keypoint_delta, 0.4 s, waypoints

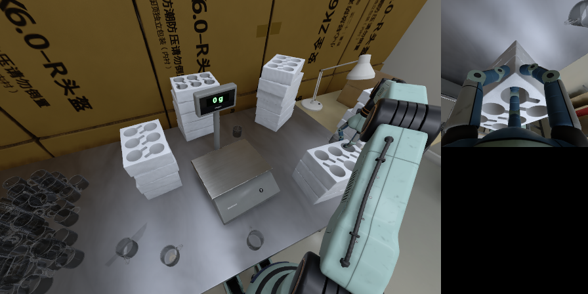R 581 538 532, -4 100 -3, 58 0 -82, 21, tips 0 -18 147, 17 9 147, -16 10 146. Base. Head -22 47. Camera 1505, 0 73 68, 100 0 0

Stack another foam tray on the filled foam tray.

R500500500497500504503500496t500497500i503502500m497502500
